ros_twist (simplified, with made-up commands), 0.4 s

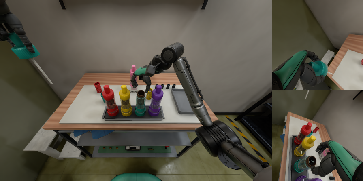R 469 -24 224, 2 1 -100, 61 79 2, 52, tips 15 13 124, 24 80 125, 6 80 125, -10 40 66, -22 39 60. L 463 398 419, 0 -1 -100, -41 -91 1, 50, tips 15 -14 124, 24 -78 125, 6 -80 126, -10 -43 56, -22 -42 51. Base. Head 0 38. Camera 118 0 521, 74 0 -67, 0 -100 0

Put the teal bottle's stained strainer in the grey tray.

right_twist: {linear: {x: -0.003, y: -0.008, z: -0.059}, angular: {x: 0.00, y: 0.00, z: 0.00}}
right_gripper: {position: 0.045}
right_thumb: {thumb_x: 0.001, thumb_y: 0.013, thumb_z: 0.001}
right_index: {index_x: 0.000, index_y: -0.011, index_z: 0.000}
right_middle: {middle_x: 0.000, middle_y: -0.011, middle_z: 0.000}
right_ring: {ring_x: 0.000, ring_y: 0.002, ring_z: 0.001}
right_little: {little_x: 0.000, little_y: 0.000, little_z: 0.000}
left_twist: {linear: {x: 0.000, y: 0.000, z: 0.000}, angular: {x: 0.00, y: 0.00, z: 0.00}}
left_gripper: {position: 0.035}
left_thumb: {thumb_x: 0.000, thumb_y: 0.000, thumb_z: 0.000}
left_index: {index_x: 0.000, index_y: 0.000, index_z: 0.000}
left_middle: {middle_x: 0.000, middle_y: 0.000, middle_z: 0.000}
left_ring: {ring_x: 0.000, ring_y: 0.000, ring_z: 0.000}
left_little: {little_x: 0.000, little_y: 0.000, little_z: 0.000}
cmd_vel: {linear: {x: 0.000, y: 0.000}, angular: {z: 0.000}}
head: {pan: 0.00, tilt: 0.00}
